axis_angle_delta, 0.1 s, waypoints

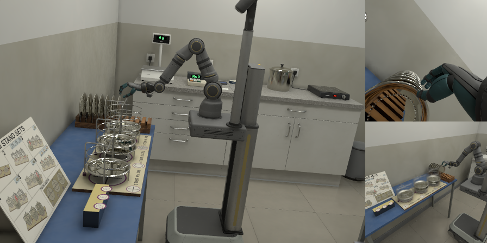R 573 -6 1024, 69 -1 -72, 72 1 69, 15, tips 12 25 105, 18 53 105, 3 53 105. Base. Camera 329 2054 1511, -5 -96 -29, -99 3 10

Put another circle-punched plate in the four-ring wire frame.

position: 0.0 -0.2 -0.1; rotation: 0.31 -0.34 -0.89 0.2; gripper: 1.5; thumb: 0.0 0.0 0.0; index: 0.0 0.0 0.0; middle: 0.0 0.0 0.0
base: 0.1 0.0 0.0
